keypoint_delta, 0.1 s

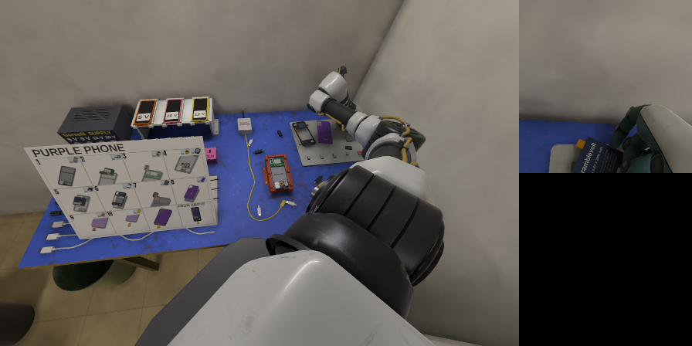R 380 574 633, 10 96 28, 94 0 -34, 27, tips 16 18 107, 16 76 108, 7 43 65, -10 41 58, -21 41 52. Base. Head -47 55. Camera 613, 3 84 54, 100 -3 0

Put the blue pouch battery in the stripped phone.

R501472501513501494485501504t500505499i501495498m500501499r499501498l500500499 B500500500
